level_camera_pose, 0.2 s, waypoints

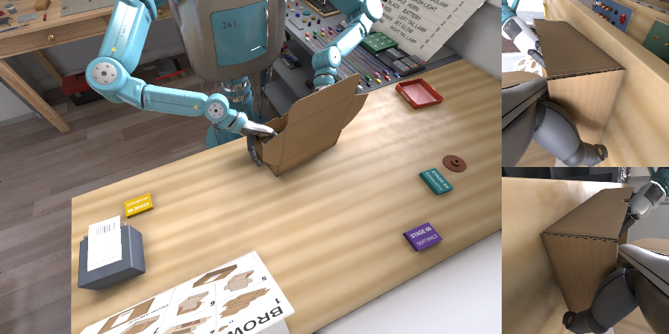R 29 598 415, 28 70 -66, 90 5 44, 53, tips 16 13 123, 21 82 125, 4 80 125. L 223 602 533, 46 69 -56, 81 -5 59, 49, tips 15 -13 124, 21 -78 125, 4 -77 125. Base. Camera 1369, -4 84 54, 100 4 0
R507650354528570434590505544053t500500500i500500500m500500500 L556650383546569444581495559049t500500500i500500500m500500500 B500500500

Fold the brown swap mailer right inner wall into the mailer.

R507645354524577442589506544074t499491501i500511501m500511501 L556645383542576451580494559086t500520499i500481500m500481500
